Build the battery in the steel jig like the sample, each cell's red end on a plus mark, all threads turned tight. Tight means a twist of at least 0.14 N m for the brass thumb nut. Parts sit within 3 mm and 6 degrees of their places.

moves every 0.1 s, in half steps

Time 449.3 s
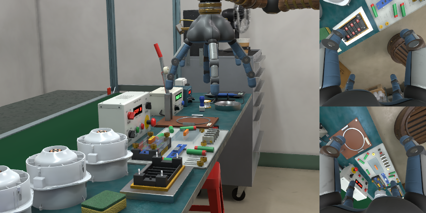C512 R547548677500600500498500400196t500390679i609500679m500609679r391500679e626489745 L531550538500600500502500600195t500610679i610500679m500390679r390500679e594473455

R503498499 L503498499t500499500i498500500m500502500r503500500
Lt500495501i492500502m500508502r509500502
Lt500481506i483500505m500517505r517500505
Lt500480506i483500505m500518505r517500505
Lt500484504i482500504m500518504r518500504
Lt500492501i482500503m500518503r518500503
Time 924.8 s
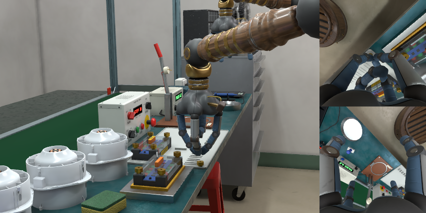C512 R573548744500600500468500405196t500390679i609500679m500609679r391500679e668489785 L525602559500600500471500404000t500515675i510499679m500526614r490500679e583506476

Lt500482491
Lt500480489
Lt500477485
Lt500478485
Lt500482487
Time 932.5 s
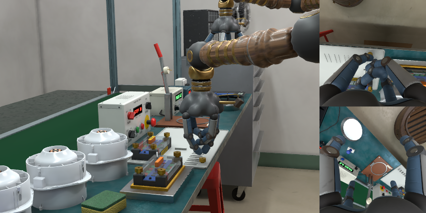C512 R573548744500600500468500405196t500390679i609500679m500609679r391500679e668489785 L528604569500600500553500415000t500484654i510500679m500524612r490500679e582519480

L502502504500422500500
L502502504500422500500t500498500e509536508
L503502502500424500500t500499500
L503502502500436500500t500498499
L502504504500452500500t500496495
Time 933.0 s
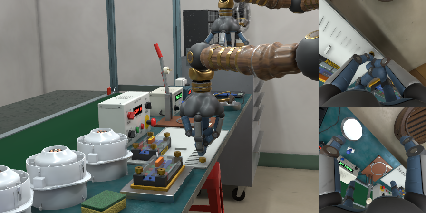C512 R573548744500600500468500405196t500390679i609500679m500609679r391500679e668489785 L528605570500600500597500476000t500486657i510500679m500524613r490500679e585529482

L502502504500474500500e497510508
L502502504
Lt500497496
hold
hold
Li507500501r493500501
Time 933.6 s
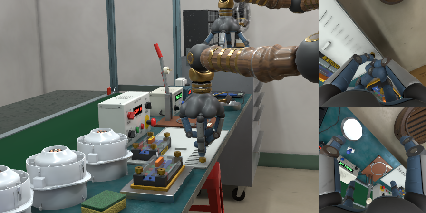C512 R573548744500600500468500405196t500390679i609500679m500609679r391500679e668489785 L528606570500600500598500483000t500484653i510500679m500524612r490500679e585530483

Lt500498499
Li507500501r493500501
Lt500498500i507500501r493500501
Li507500501r493500501
Lt500498500i507500500r493500500
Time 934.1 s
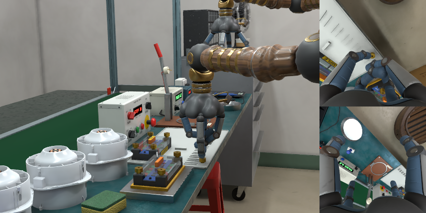C512 R573548744500600500468500405196t500390679i609500679m500609679r391500679e668489785 L528606570500600500598500482000t500484655i521500680m500524612r479500680e585530483

Lt500499500i506500500r495500500
Lt500498499i503500499r497500499
Lt500496495
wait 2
Lt500497496
L502500501t500499498m500502500
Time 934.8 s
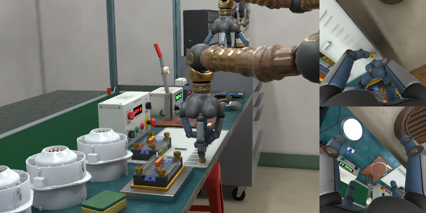C512 R573548744500600500468500405196t500390679i609500679m500609679r391500679e668489785 L528606570500600500598500482000t500484654i525500679m500524612r475500679e585530483

L503508502t500498498
L502516504499498502500t500498497
L501520503
L502518501t500497497
L503512499m500501501
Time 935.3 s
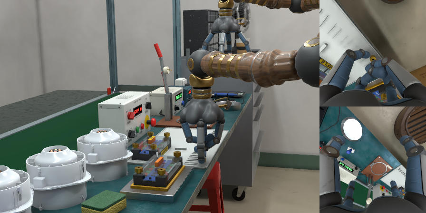C512 R573548744500600500468500405196t500390679i609500679m500609679r391500679e668489785 L528610571500600500599500483000t500484652i525500679m500525612r475500679e585533484

L503506499
Lt500498499
Lm500501501
hold
Lt500498498
Li497500500r503500500
hold
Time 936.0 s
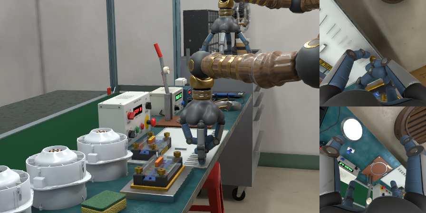C512 R573548744500600500468500405196t500390679i609500679m500609679r391500679e668489785 L528611571500600500599500483000t500484654i524500679m500524612r475500679e586533484

Lt500498498
Li497500500r503500500
Lt500498497i497500500r503500500
hold
Lt500498497i497500500r503500500
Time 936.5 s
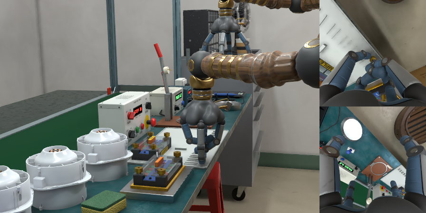C512 R573548744500600500468500405196t500390679i609500679m500609679r391500679e668489785 L528611571500600500599500483000t500484652i520500679m500524612r480500679e586533484

Li497500500r503500500
Lt500498498
Lt500498499i497501500r503501500
hold
Lt500498500
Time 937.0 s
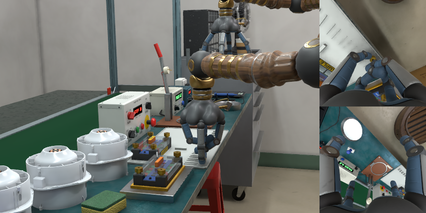C512 R573548744500600500468500405196t500390679i609500679m500609679r391500679e668489785 L528611571500600500599500483000t500484653i518500680m500525612r481500680e586533484

Lt500498498i496500499r504501499
Li495499498
Lt500498498i494499497r505500498
L501492498
L501480498
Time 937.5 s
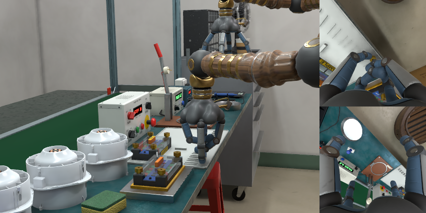C512 R573548744500600500468500405196t500390679i609500679m500609679r391500679e668489785 L528610571500600500599500483000t500484653i517500680m500524612r482500681e586533484

L498462499500486500500
L495446497500460500500e492492502
L494446494500448500500e494496501
L494460494500456500500e498502503
L496478495500472500500e497502505
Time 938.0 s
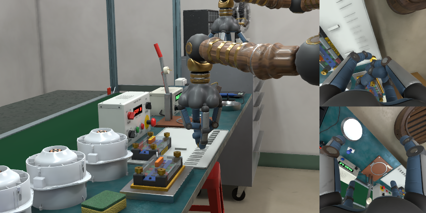C512 R573548744500600500468500405196t500390679i609500679m500609679r391500679e668489785 L527599570500600500599500516000t500484653i517500680m500524612r482500681e585532484

L499492497500488500500
hold
hold
hold
hold
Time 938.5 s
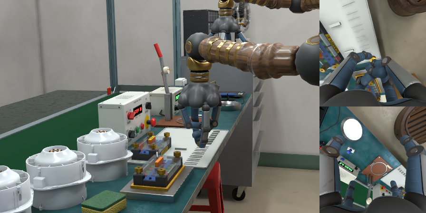C512 R573548744500600500468500405196t500390679i609500679m500609679r391500679e668489785 L526598570500600500598500521000t500485654i517500680m500524612r482500681e585532484

L500498500
L500500500
hold
hold
hold
L498486496500484500500
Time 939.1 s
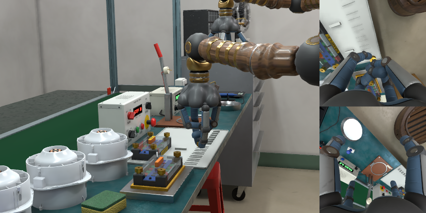C512 R573548744500600500468500405196t500390679i609500679m500609679r391500679e668489785 L526598570500600500598500521000t500484653i517500680m500524612r482500681e585532484

L489476491500466500500
L476470485500448500500
L464468478500434500500e492504509
L457476471500428500500e492504509
L454486468500428500500e493508512
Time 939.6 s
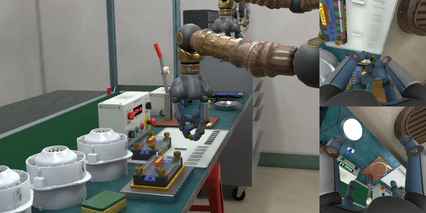C512 R573548744500600500468500405196t500390679i609500679m500609679r391500679e668489785 L518591565500600500574500567000t500484653i517500680m500525612r482500681e585533485

L453492470500428500500e487496509
L453496470499428502500e482476503
L452498467499426502500e484484506
L452498467499426502500e487502513
L453500470499428502500e488512519
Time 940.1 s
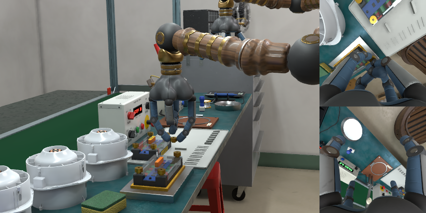C512 R573548744500600500468500405196t500390679i609500679m500609679r391500679e668489785 L504590556501600500512500599000t500485654i517500680m500524612r482500681e581532487

L453500470499430502500e487510520
L457504471499436502500e484508521
L466508476499448502500e488510519
L480510487499470502500e493508512
L496508495
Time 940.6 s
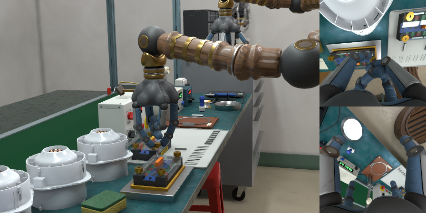C512 R572548744500600500468500405196t500390679i609500679m500609679r391500679e668489785 L493592549501600500460500592000t500484653i517500680m500524612r482500681e579534491

L503504499
hold
L503500499
hold
hold
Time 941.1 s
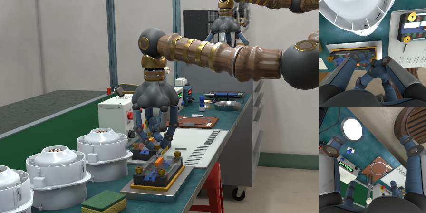C512 R573548744500600500468500405196t500390679i609500679m500609679r391500679e668489785 L494593549501600500460500592000t500484653i517500680m500525612r482500681e579535491

hold
L498502499506500499500
L497506498509500496500
L498504496507500497500
L499502497
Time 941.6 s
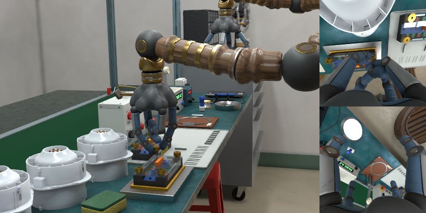C512 R573548744500600500468500405196t500390679i609500679m500609679r391500679e668489785 L493594549503600504460497592000t500485654i517500680m500524612r482500681e580536491

hold
L503500499
L504500500
L503502502
L502502501
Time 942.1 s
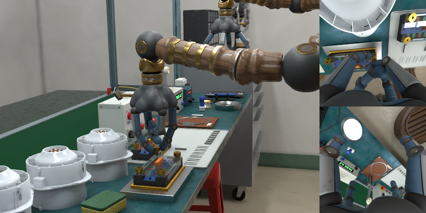C512 R573548744500600500468500405196t500390679i609500679m500609679r391500679e668489785 L493595549502600504460497592000t500484653i517500680m500524612r482500681e580536491

L502504501
L502506501
L503508499
L501504498t500498498
Lt500498499i496500498
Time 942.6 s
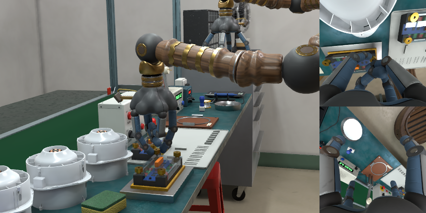C512 R572548744500600500468500405196t500390679i609500679m500609679r391500679e668489785 L493597549503600504460497592000t500484653i517500680m500525612r481500681e580537492

Lt500497498
Lt500498498i497500499
Lr505500498
hold
Li503500500r497500500
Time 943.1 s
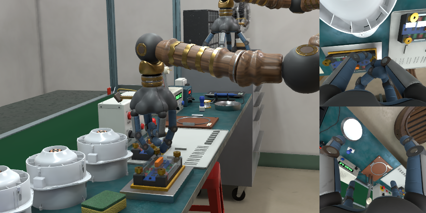C512 R573548744500600500468500405196t500390679i609500679m500609679r391500679e668489785 L493596549502600504460497592000t500484653i517500680m500524612r481500681e580537492

Lt500498497
Lr497500500
Lt500498497i503500500r497500500
Lt500497497i503500500r497500500
Li503500500r497500500
Lt500498498i503500500r497500500
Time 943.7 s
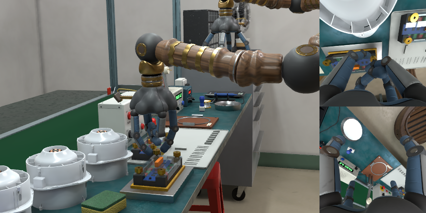C512 R573548744500600500468500405196t500390679i609500679m500609679r391500679e668489785 L493596549502600504460497592000t500484651i521500680m500525612r476500681e580537492

Lt500498499i503500500r497500500
Li503500500r497500500
Lt500498500i503500500r497500500
Lt500498499i503500500r497500500
Lt500498498i503500500r497500500
Lt500498498i503500500r497500500
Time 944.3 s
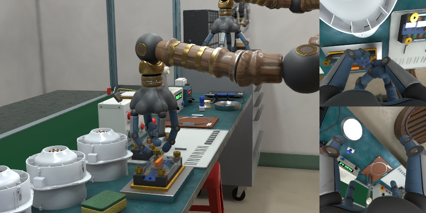C512 R573548744500600500468500405196t500390679i609500679m500609679r391500679e668489785 L493596549502600504460497592000t500484653i527500680m500524612r471500681e580537492

L502496501499496502500i503500500r497500500
L503488502496490502500t500498498i503500500
L504482500493486503500r499500499
L504480500493488503500i501500499r500500499
L504484500496492502500t500498497i500500499r501500499
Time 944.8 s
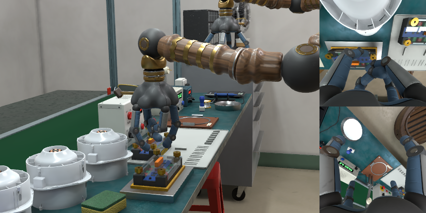C512 R573548744500600500468500405196t500390679i609500679m500609679r391500679e668489785 L493593549500600500452500588000t500484653i530500679m500524612r469500680e580536492

Lr502500499
Lt500498497
Lt500498498r501500499
Lt500498499
Lt500527522i495500500m500472553r505500500
Lt500533524m500453566
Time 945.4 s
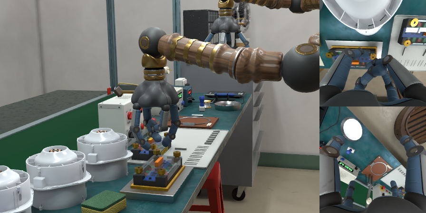C512 R573548744500600500468500405196t500390679i609500679m500609679r391500679e668489785 L493593549500600500451500587000t500500667i528500679m500522629r472500679e580536492

Lt500533520m500453559
Lt500516506m500466530
Lm500482510
Lt500503501
hold
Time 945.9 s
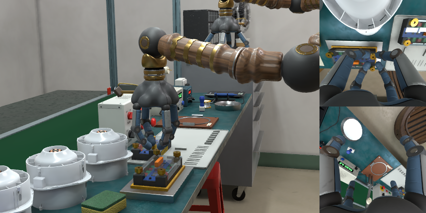C512 R573548744500600500468500405196t500390679i609500679m500609679r391500679e668489785 L493593549500600500451500587028t500524679i525500679m500476678r475500679e580536492

hold
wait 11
L502502501
L502506501e495496504
L503514499
L501518498
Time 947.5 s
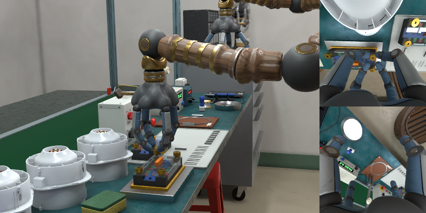C512 R573548744500600500468500405196t500390679i609500679m500609679r391500679e668489785 L493595549500600500451500587029t500524679i525500679m500475679r475500679e580536492

L503516499
L502508501
L500502500
hold
L503498499
hold
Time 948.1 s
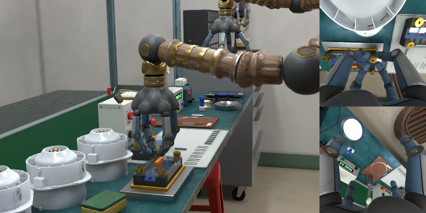C512 R573548744500600500468500405196t500390679i609500679m500609679r391500679e668489785 L493597549500600500451500587029t500524679i525500679m500475679r475500679e580538492

Lt500496500i496500500m500504500r505500500
Lt500495500i495500500m500505500
L503498499500504500500t500495500i495500500m500505500r506500500
L503498499500506500500t500495500i495500500m500505500r506500500
L500498500500512500500t500495500i495500500m500505500r506500500
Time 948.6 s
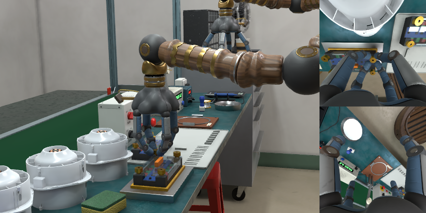C512 R573548744500600500468500405196t500390679i609500679m500609679r391500679e668489785 L493597549500600500453500588020t500519679i520500679m500480679r480500679e581538492

L500500500500524500500t500501500i494500500m500505500r504500500
L503502499500542500500i494500500m500501500r501500499e493484496
L503502499500570500500t500496498i496500497m501505497r507500496
L501500498500590500500t500491496i490500493m501510494r512499493e489468491
L503500499500596500500t500488495i486500491m501515492r517499491
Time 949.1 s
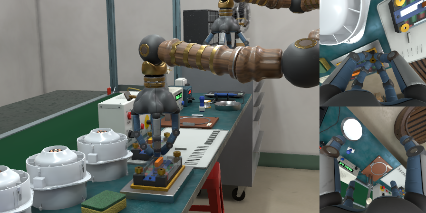C512 R573548744500600500468500405196t500390679i609500679m500609679r391500679e668489785 L493598549500600500504500600015t500518679i517500679m499483679r482501680e579532490

L503498499500594500500e491470492
L501498498500594500500
L501498498500594500500m500514492e489470495
L501498498501594498500
L501498498501594498500e489474498
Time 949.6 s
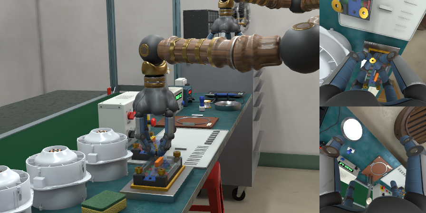C512 R573548744500600500468500405196t500390679i609500679m500609679r391500679e668489785 L493598549500600500582500557014t500517679i517500679m500483679r483500679e577524487

L503498499502594501500
L501498498502594501500e492476497
L501498498500594500500
L501498498499594502500e486476503
L503498499500594500500i487500493
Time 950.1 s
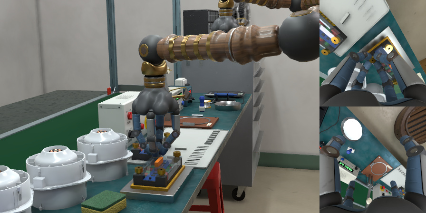C512 R573548744500600500468500405196t500390679i609500679m500609679r391500679e668489785 L493598549500600500595500469014t500517679i517499679m500483679r484500679e576518485

L503498499500594500500e488480504
L500498500500594500500
L503498499500594500500e491482504
L503498499500594500500
L503498499500594500500e491482504
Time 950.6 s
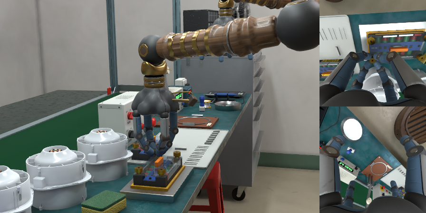C512 R573548744500600500468500405196t500390679i609500679m500609679r391500679e668489785 L493598549500600500534500406014t500516679i517499679m500483679r484500679e575512485

L503498499500594500500
L501498498499594502500e493484503
L501498498502592501500
L503498499500592500500e492486505
L503498499500594500500t501490494i487500493m499514492r515501492
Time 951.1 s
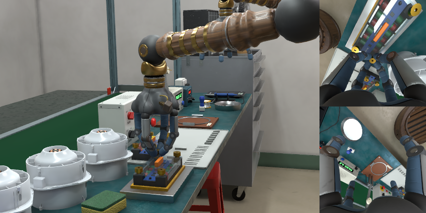C512 R573548744500600500468500405196t500390679i609500679m500609679r391500679e668489785 L493598549500600500447500415014t500516679i517499679m500483679r483500679e574508485

L501498498500594500500e492486505
L501498498500594500500
L503498499499594502500e491488506
L503498499501594503500
L501498498500594500500e495490504
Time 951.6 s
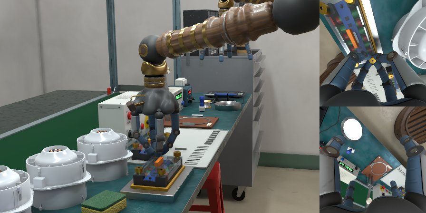C512 R573548744500600500468500405196t500390679i609500679m500609679r391500679e668489785 L493598549500600500400500491014t500516679i517498679m499483679r483500679e573504485

L501498498500594500500
L501498498500594500500e490488508
L503498499500568500500
L503498499500530500500t501490494i489500494m501515492r516499491
hold
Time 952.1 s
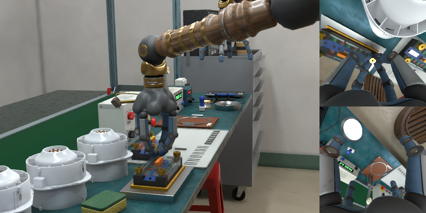C512 R573548744500600500468500405196t500390679i609500679m500609679r391500679e668489785 L493598549500600500417500556014t500517679i517499679m499483679r483500680e572501485

hold
L501496498499496502500t501492496i492500496m500510495r511499494
L501496498499486502500t500498499i498500499m500503499r503500499
L501496498500454500500t500501500i501500500m500499500r499500500
L501496498500420500500t500501500i501500500m500499500r499501500e497508505
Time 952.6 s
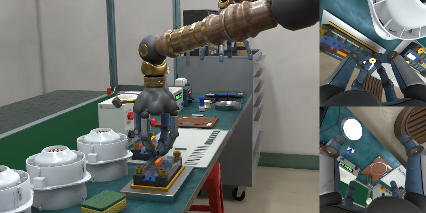C512 R573548744500600500468500405196t500390679i609500679m500609679r391500679e668489785 L493598549500600500409500542016t500518679i518499679m500482679r482500680e572502485

L501498498500408500500t500502499i502499499m500498499r499501499
L503498499500406500500t500502499i503499499m499498499r499501499
L502500501500406500500t500506500i506500500m499494500r494501499e501512503
L502498501500406500500m500494500r494501499
L502498501500406500500m501496500r495500499
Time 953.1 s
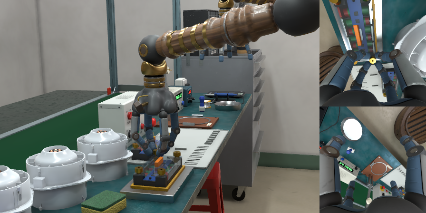C512 R573548744500600500468500405196t500390679i609500679m500609679r391500679e668489785 L493598549500600500411500454028t500524679i523499679m499476679r476500679e573505485

L503498499500406500500t500501500i502501500r499500500e496512507
L503498499500406500500
L502498501500408500500
L502500501500408500500e498516506
L503498499500406500500
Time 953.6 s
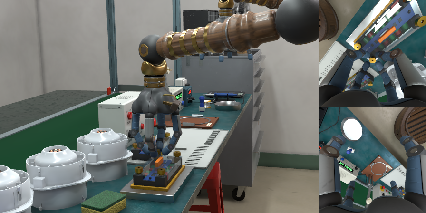C512 R573548744500600500468500405196t500390679i609500679m500609679r391500679e668489785 L493598549500600500473500404030t500525679i525500679m500475679r475500679e574509484

L503498499500406500500e498516506
L502498501500406500500
L502498501500406500500e497516508
L503500499500406500500
L503498499500408500500
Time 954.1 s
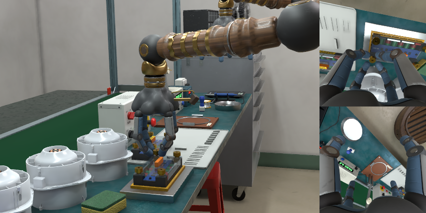C512 R573548744500600500468500405196t500390679i609500679m500609679r391500679e668489785 L493598549500600500560500420030t500525679i525500679m500475679r475500679e575514485

L502498501500408500500e499520509
L502498501500406500500
L502498501500406500500e499520509
L503498499500406500500
L503498499500406500500e498522511
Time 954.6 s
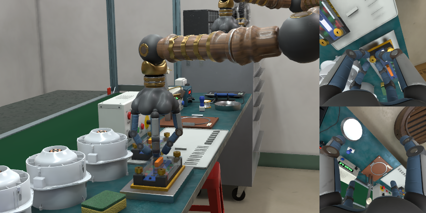C512 R573548744500600500468500405196t500390679i609500679m500609679r391500679e668489785 L493598549500600500600500508030t500525679i525500679m500475679r475500679e577520486

L500500500500406500500
L502498501500408500500e501524510
L503498499500408500500
L501498498500406500500e502526511
L502500501500406500500
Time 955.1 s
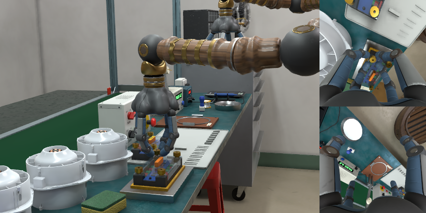C512 R573548744500600500468500405196t500390679i609500679m500609679r391500679e668489785 L493598549501600500555499584030t500525679i525500679m500475679r475500679e578527488

L502498501499406502500e503526514
L504498500499406502500
L503498499500404500500e502528515
L502500501500402500500
L500498500500402500500e502532520
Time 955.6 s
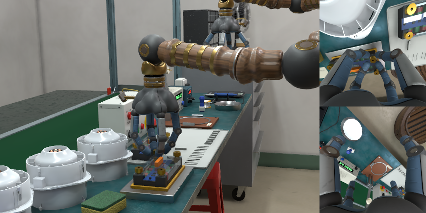C512 R573548744500600500468500405196t500390679i609500679m500609679r391500679e668489785 L493598549500600500465500594030t500525679i525500679m500475679r475500679e580536491

L503500499500416500500
L503504499500454500500
L502508501499486502500
hold
L503504499
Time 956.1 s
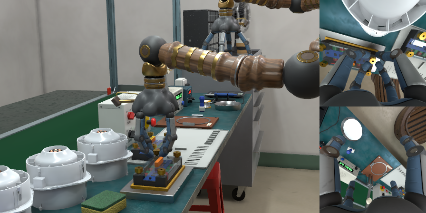C512 R573548744500600500468500405196t500390679i609500679m500609679r391500679e668489785 L493598549500600500431500572030t500525679i525500678m501475678r475500679e581540493

hold
Lm499500501
L503502499t500496500i497500501m500502501r504500500
L504496500500504500500t500495500i496500501m500503501r505500500e493492500
L503494502t500495500i496500500m500504500r506500499e494490498
L502494501500506500500t500495500i494500500m500505500r506500500
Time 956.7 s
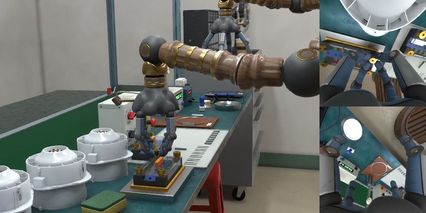C512 R572548744500600500468500405196t500390679i609500679m500609679r391500679e668489785 L493598549500600500432500573023t500520679i521500679m500478679r479500679e581539493

L503496499500512500500t500495500i494500500m500505500r505500500
L503498499500522500500t500499500m500505500r502500500
L503498499500540500500t500501499i499500499m500506499r500500499
L503498499500566500500t500495497i494500496m500505497r506499496e491476492
L501498498500588500500t500491496i489501494m500508495r511499495
